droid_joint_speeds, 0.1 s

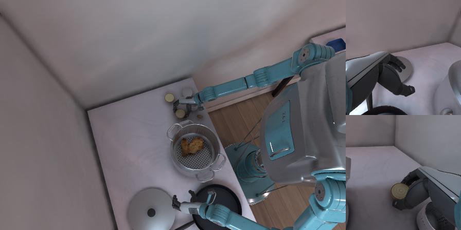R joints 15 16 -25 63 11 -23 60, 515 -204 24, 24 48 -84, 89 -45 0, 51, tips 15 13 124, 21 80 125, 4 78 125. L joints 3 35 -21 95 24 -33 64, 476 250 131, 27 -56 -78, -90 -43 0, 59, tips 15 -10 124, 21 -84 125, 4 -84 125. Torso joints 480. Base. Camera 513 338 1380, 3 -36 -93, -100 -8 0

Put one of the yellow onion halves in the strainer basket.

[0.00, 0.00, 0.00, 0.00, 0.00, 0.00, 0.00, 0.64, 0.000, 0.000, 0.000, 0.000, 0.000, 0.000, 0.000, 0.000, 0.000, 0.00, 0.00, 0.00, 0.00, 0.00, 0.00, 0.00, 0.39, 0.000, 0.000, 0.000, 0.000, 0.000, 0.000, 0.000, 0.000, 0.000, 0.000, 0.000, 0.000, 0.00]
